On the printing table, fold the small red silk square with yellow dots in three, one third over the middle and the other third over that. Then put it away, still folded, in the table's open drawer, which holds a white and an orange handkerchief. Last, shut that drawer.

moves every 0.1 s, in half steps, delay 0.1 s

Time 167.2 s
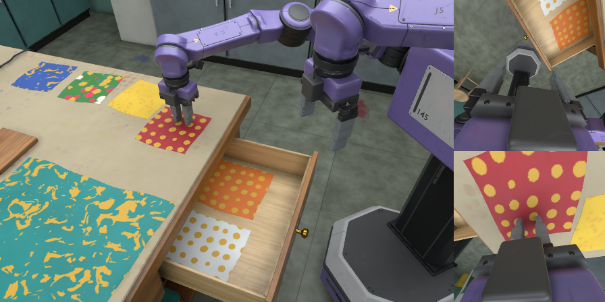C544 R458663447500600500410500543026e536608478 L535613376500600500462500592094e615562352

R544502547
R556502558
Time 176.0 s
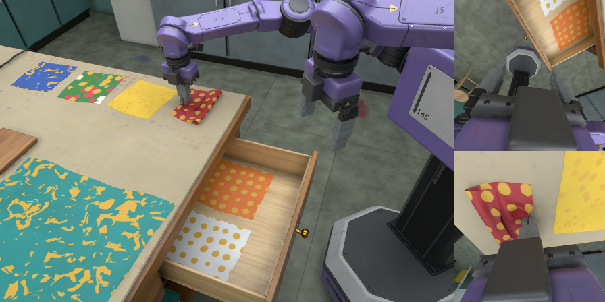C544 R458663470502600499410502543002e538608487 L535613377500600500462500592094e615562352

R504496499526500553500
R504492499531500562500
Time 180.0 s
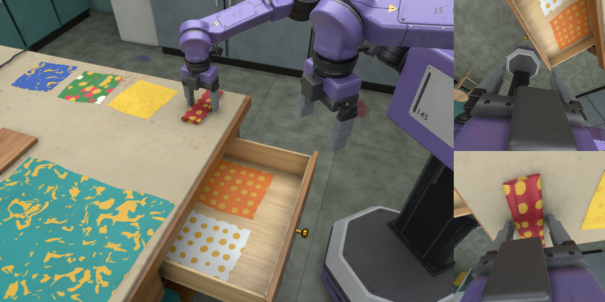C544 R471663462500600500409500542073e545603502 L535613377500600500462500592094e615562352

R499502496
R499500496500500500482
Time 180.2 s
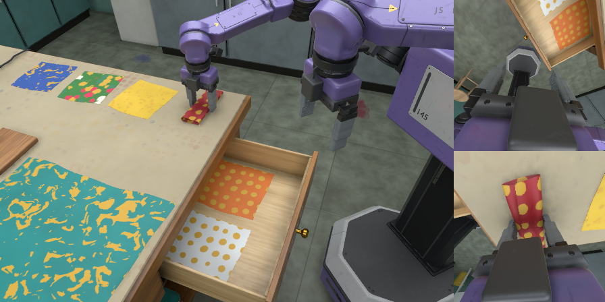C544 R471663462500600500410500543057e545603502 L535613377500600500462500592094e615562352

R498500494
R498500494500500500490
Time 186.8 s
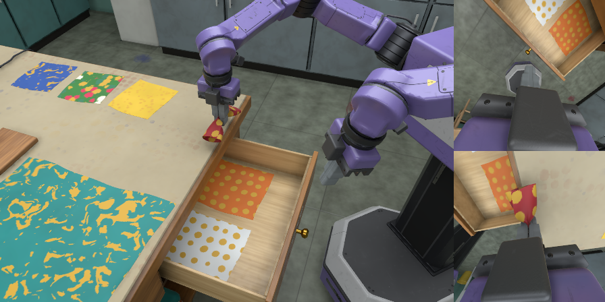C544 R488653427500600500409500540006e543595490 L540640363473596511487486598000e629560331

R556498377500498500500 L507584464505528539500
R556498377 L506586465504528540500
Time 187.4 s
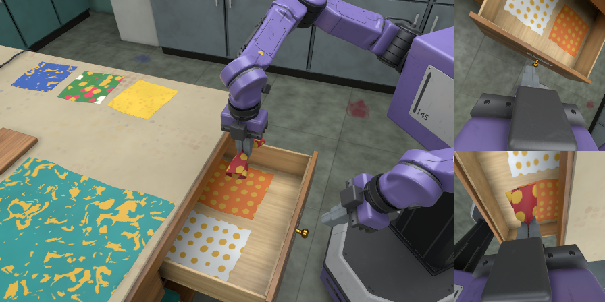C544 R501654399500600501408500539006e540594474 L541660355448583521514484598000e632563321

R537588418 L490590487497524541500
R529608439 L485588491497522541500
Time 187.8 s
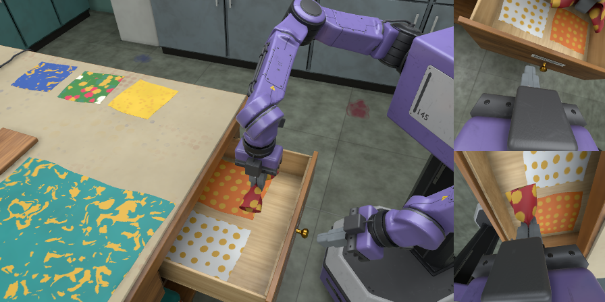C544 R507669385500600501408500539006e538600463 L539675353434569528531491595000e621565327

R504630492 L480556500496510531500
R502624496 L487540503497506522500
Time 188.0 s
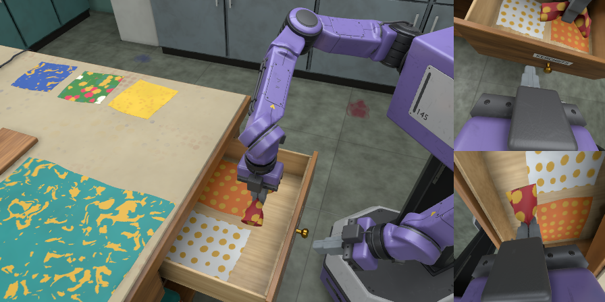C544 R508682383500600501408500539006e537608460 L537683353427561531537497593000e609572331

R500610500 L491520502498504514500
R500590500
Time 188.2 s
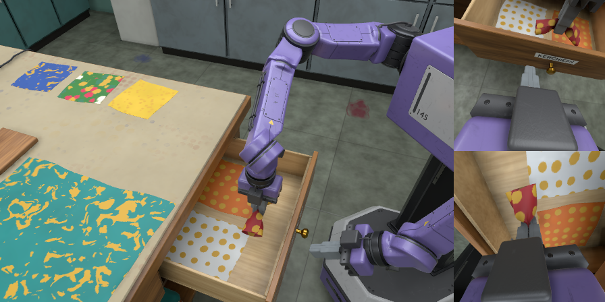C544 R508692383500600501408500539006e536614458 L536685353425558532538499592000e606574331

R501566502
R500544500498500501514 L500500500
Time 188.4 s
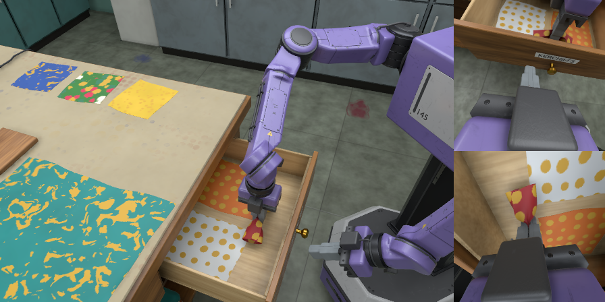C544 R508699383500600501408500539006e536617458 L536685353424557532539500592000e605575331

R500524500
R499510498500500500531
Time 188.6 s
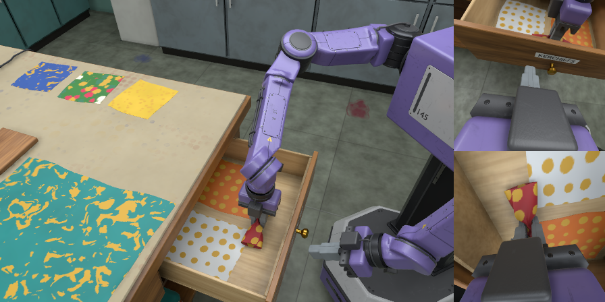C544 R508701383500600500408500539021e535618457 L536685353424557532539500592000e605575331

R498502497
R499500496500498500518
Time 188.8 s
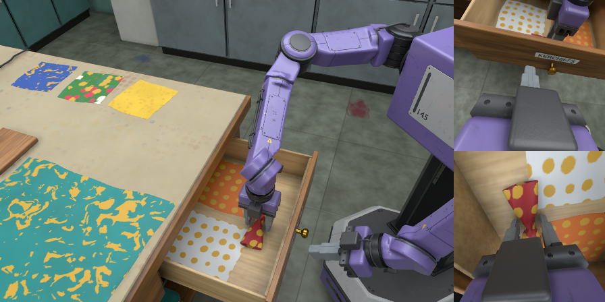C544 R508702383500600500408500539045e535619457 L536685353424557532539500592000e605575331

R500496497
R500490500
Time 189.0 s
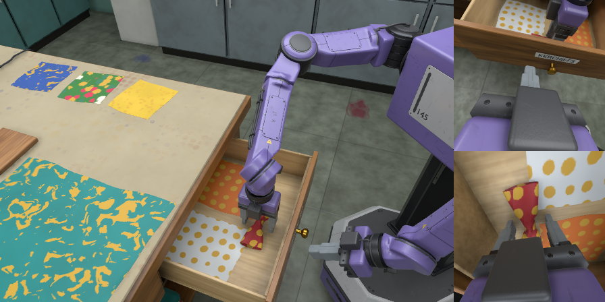C544 R508702383500600500408500538064e536619457 L536685353424557532539500592000e605575331

R500476503
R502464506500502500491
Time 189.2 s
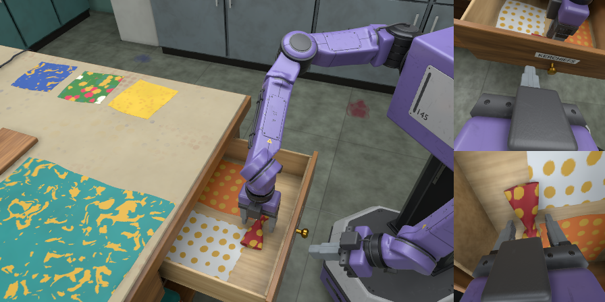C544 R508701383500600500407500538064e536618457 L536685353424557532539500592000e605575331

R502454503
R502456503500500500474
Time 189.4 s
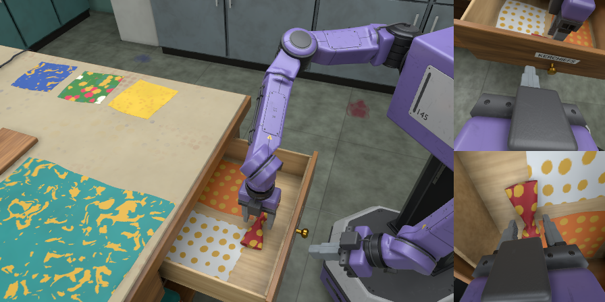C544 R508698383500600500408500538055e536617458 L536685353424557532539500592000e605575331

R500466500
R500482500500500500472
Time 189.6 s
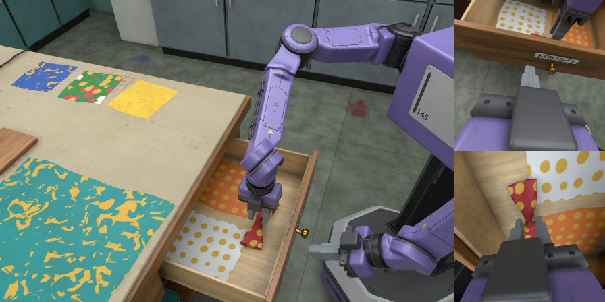C544 R508694383500600500408500538028e536614459 L536685353424557532539500592000e605575331

R500498500
R500512500
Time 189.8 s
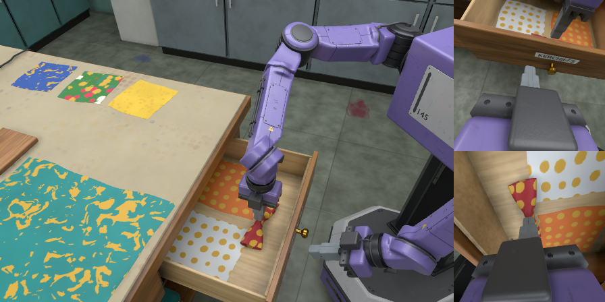C544 R508693383500600500408500538000e536614459 L536685353424557532539500592000e605575331

R500526500
R500536500
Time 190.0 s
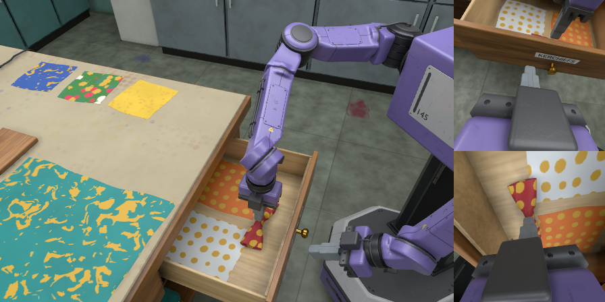C544 R508695383500600500408500538000e536615459 L536685353424557532539500592000e605575331

R500540500
R501538502
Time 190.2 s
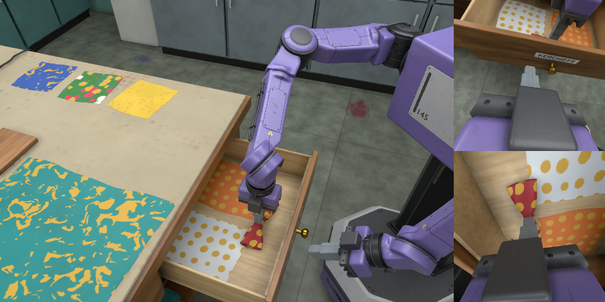C544 R508697383500600500408500538000e536616458 L536685353424557532539500592000e605575331

R500530500
R503520500
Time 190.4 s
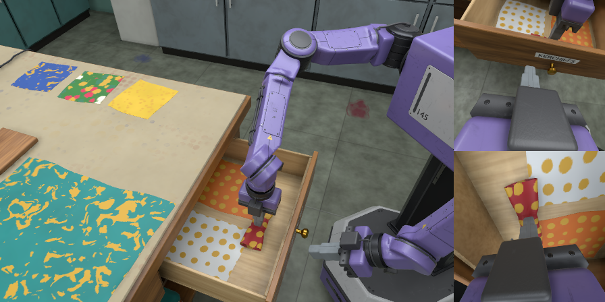C544 R508700383500600500408500538000e535618458 L536685353424557532539500592000e605575331

R502510499
R503504498500500500532
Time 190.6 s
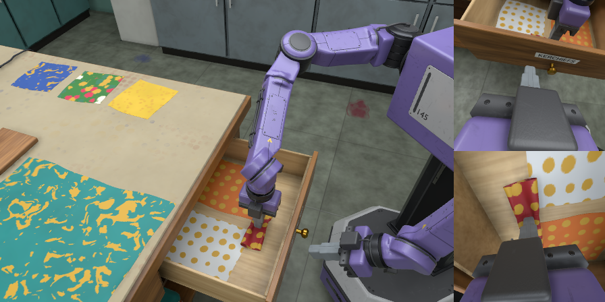C544 R508702383500600500408500538000e535619458 L536685353424557532539500592000e605575331

R503500498
R504496499
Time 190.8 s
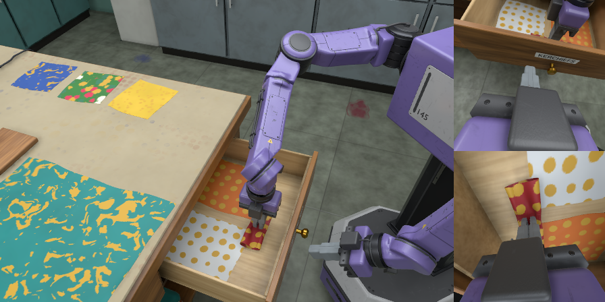C544 R508702383500600500408500538021e535619458 L536685353424557532539500592000e605575331

R503486500
R500474500
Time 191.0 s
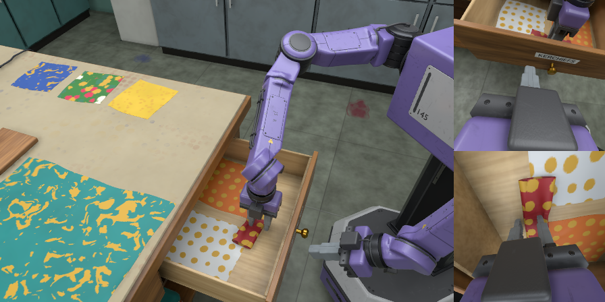C544 R509702383500600500408500538032e535619457 L536685353424557532539500592000e605575331

R498456501
R498444501
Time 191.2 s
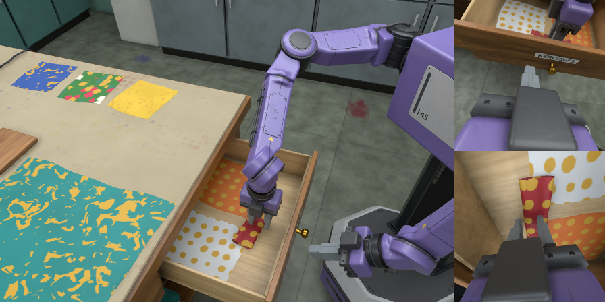C544 R509700383500600500408500538032e535618458 L536685353424557532539500592000e605575331

R500454500
hold
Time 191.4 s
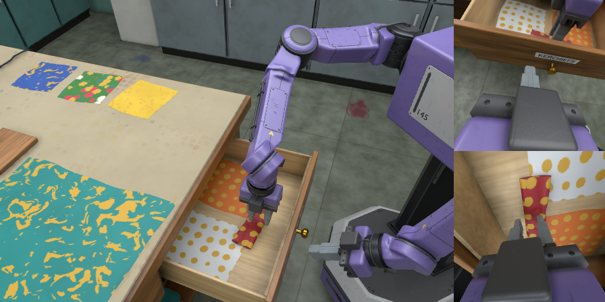C544 R509695383500600500408500538032e536616459 L536685353424557532539500592000e605575331

R500492500
hold
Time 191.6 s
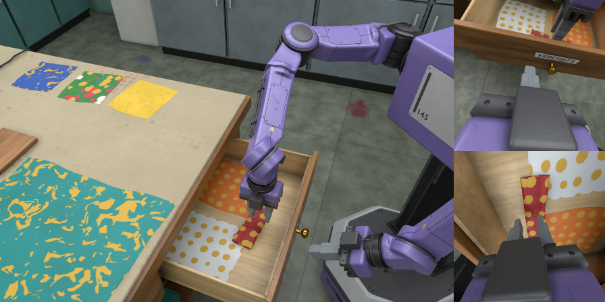C544 R509693383500600500408500538032e536614459 L536685353424557532539500592000e605575331

hold
R500472500 L497500502
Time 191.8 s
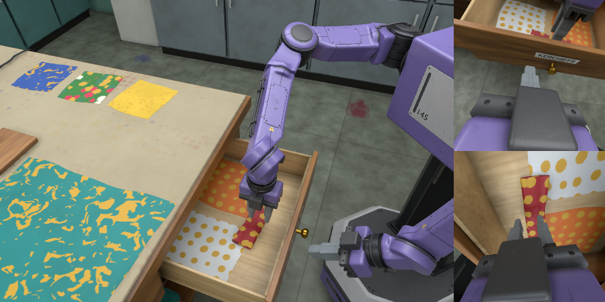C544 R509693383500600500408500538032e536614459 L536685353424557532539500592000e605575331

R500440500 L491500505
R500402500 L480500510
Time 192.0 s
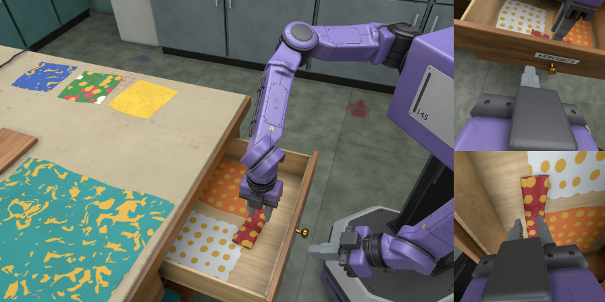C544 R508691383500600500408500538032e536614459 L535685353424557532539500592000e605575331

R501380502500500500540 L471498512
R501366507500500500540 L467498516
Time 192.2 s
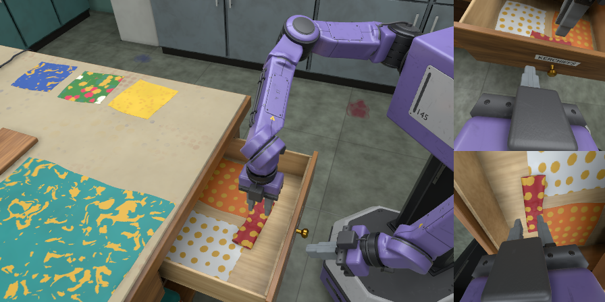C544 R508680383500600500408500538049e537607461 L533686354424557532539500592000e604576332

R499364518502500499540 L464498516
R497370541502500499522 L464500516
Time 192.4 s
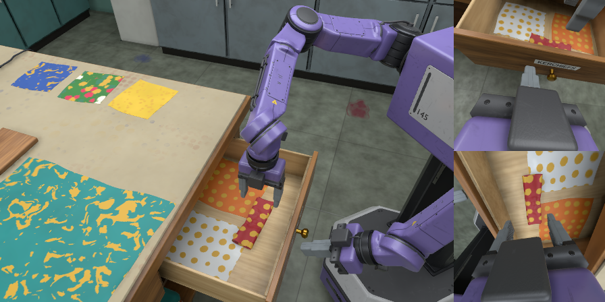C544 R508668384500600500408500538089e538602462 L530685355424557532539500592000e603576333

R496382567 L461500518
R496406595 L455500520
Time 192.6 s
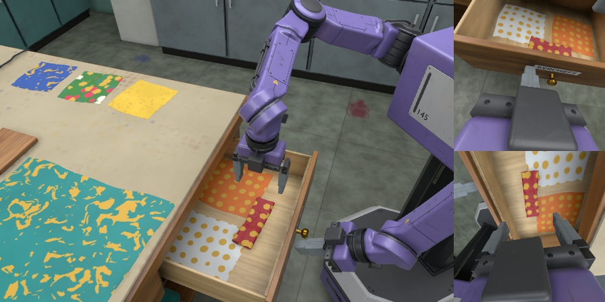C544 R508660387500600500408500538094e539599464 L528685356424557532539500592000e603577334

R495428616 L446500525
R493450630 L419498536
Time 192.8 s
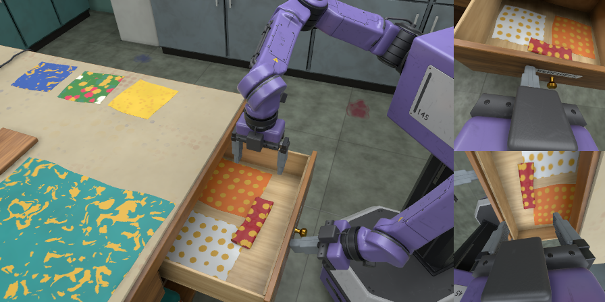C544 R508650397500600500408500538094e541593475 L524686358424557532538500592000e601578335

R488464637 L392498547500500500500
R487474632 L377498554
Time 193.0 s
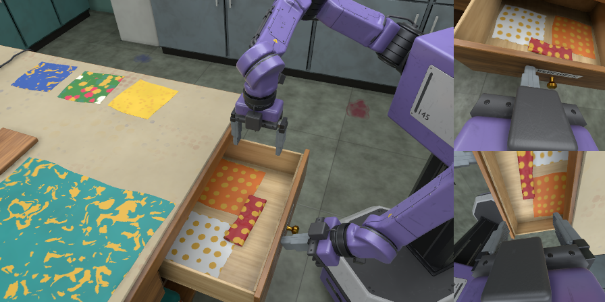C544 R507647408499600500408500538094e543592484 L516686361425558531539500592000e598581337

R490478623 L372498557
R493484595 L374498556
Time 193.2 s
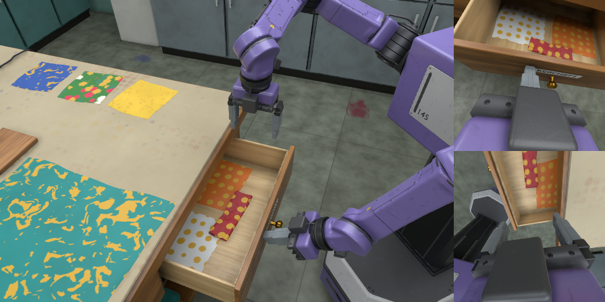C544 R506645417500600500408500538094e545591489 L509686364425558531538500592000e596583339

R494490566 L374498556
R496496537 L372496557
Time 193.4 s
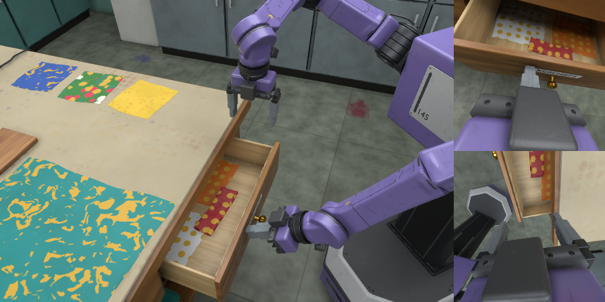C544 R506643426500600500408500538094e548592498 L496686369425558531538500592000e591591340

L375496558
L382496554
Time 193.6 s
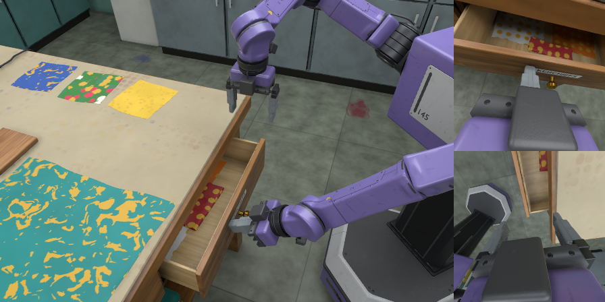C544 R506643427500600500408500538094e549592499 L488686373425558531539500592000e589594340

L397496548
L420498535
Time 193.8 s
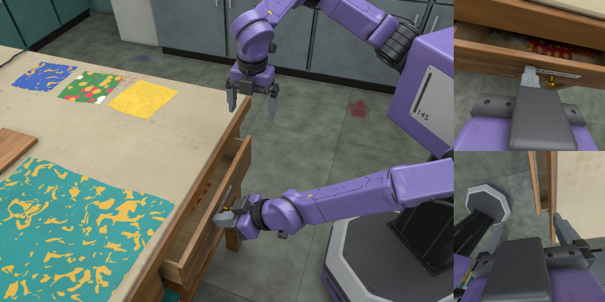C544 R506643427500600500408500538094e549592499 L479686377425558532539500592000e586603339

L445498520
L466500509
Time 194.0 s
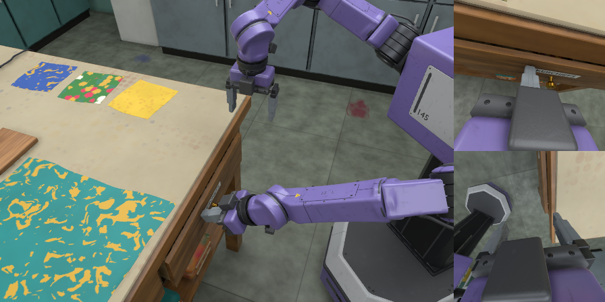C544 R506643428500600500408500538094e549592499 L472685380425558532539500592000e584616338

hold
hold
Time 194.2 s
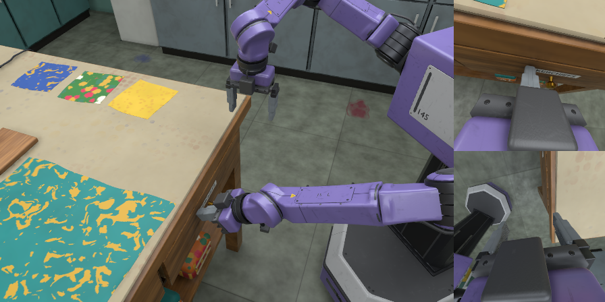C544 R506643428500600500408500539094e549592499 L471685381425558532539500592000e584618338

R497502500
hold
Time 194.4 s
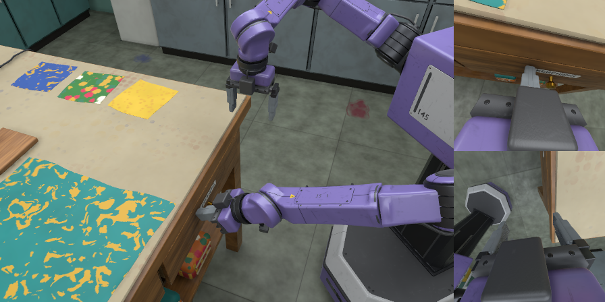C544 R506643428500600500408500538094e549592499 L470685381425558532539500592000e584619338

hold
L493498501
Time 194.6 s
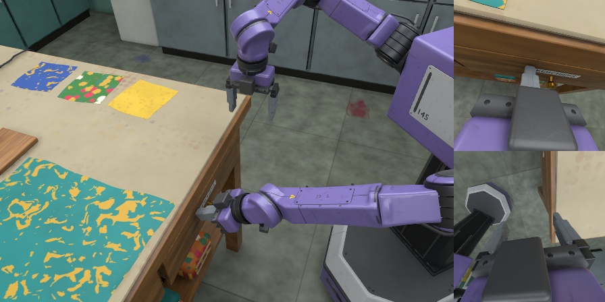C544 R506643428500600500408500538094e549592499 L470685381425558532539500592000e584619338

hold
R497502500
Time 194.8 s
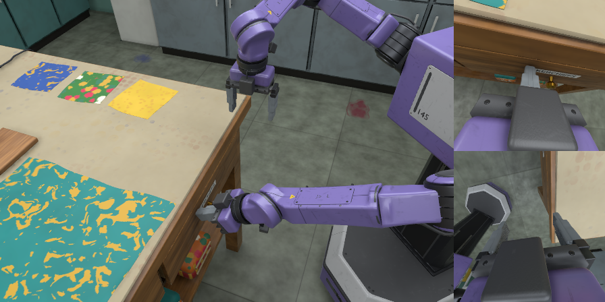C544 R506643428500600500408500538094e549592499 L470685381425558532539500592000e584619338

hold
R497502500 L493498498
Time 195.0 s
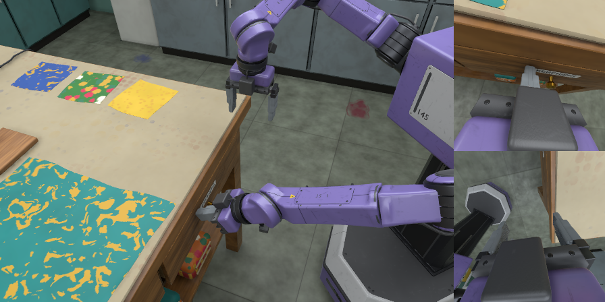C544 R505643428500600500408500538094e549592499 L470685381425558532539500592000e584619338

R497502500
hold
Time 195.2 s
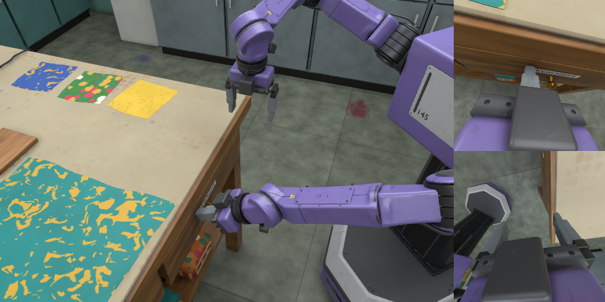C544 R505643428500600500408500538094e549592499 L470685381425558532539500592000e584619338

hold
L492500499
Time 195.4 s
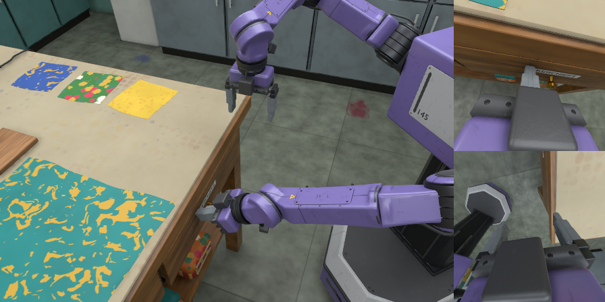C544 R505643428500600500408500538094e549592499 L470685381425558532539500592000e584619338

hold
L488500501
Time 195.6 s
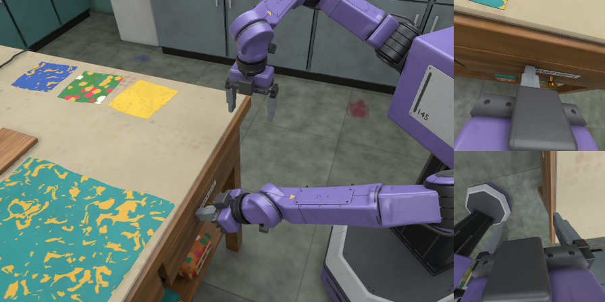C544 R505643428500600500408500538094e549592499 L470685381425558532539500592000e584619338

hold
L487500503
